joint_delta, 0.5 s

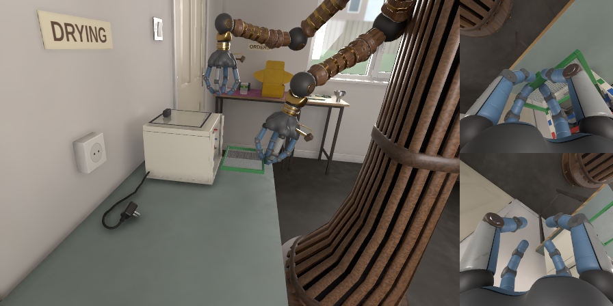R joints 46 48 -85 97 48 -98 -44, 653 -177 252, 0 0 -100, 0 100 0, 60, tips 0 -39 179, 40 0 179, 0 40 179, -40 0 179. L joints 78 -60 -34 117 -21 -52 -133, 379 118 76, 28 4 -96, -13 99 1, 33, tips 0 26 177, 15 0 176, 0 -26 178, -22 -1 177. Torso joints 625. Base. Camera 332 1003 450, 20 -90 -39, -97 -24 6

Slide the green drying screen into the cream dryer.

R500500500500500499500501t500500500i500500500m500500500r500500500 L502511481498487491521485t499468478i463501472m506546464r540501468 B500500500
